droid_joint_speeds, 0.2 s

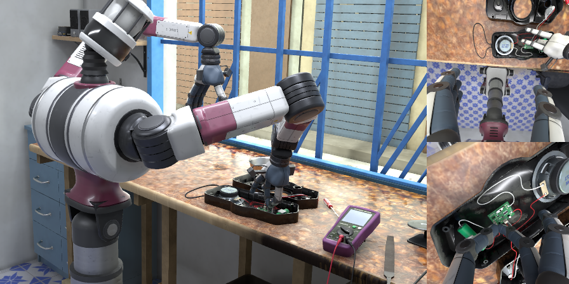R joints 114 36 44 98 -63 -44 -24, 547 -180 1016, 9 26 -96, 38 89 27, 0, tips 0 -7 146, 23 78 145, 0 5 148, -23 88 141. L joints 136 11 66 87 136 83 -27, 460 8 1289, 0 0 -100, 0 -100 0, 126, tips 0 76 145, 23 -74 147, 0 -74 147, -23 -74 147. Torso joints 316. Camera -713 -1167 1591, 69 68 -23, 71 -71 2

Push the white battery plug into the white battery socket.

[-0.01, -0.01, -0.01, 0.00, -0.01, 0.02, 0.00, 1.00, 0.000, 0.000, 0.000, 0.000, 0.000, 0.000, 0.000, 0.000, 0.000, 0.000, 0.000, 0.000, 0.00, 0.00, 0.00, 0.00, 0.00, 0.00, 0.00, 0.00, 0.000, 0.000, 0.000, 0.000, 0.000, 0.000, 0.000, 0.000, 0.000, 0.000, 0.000, 0.000, 0.000]
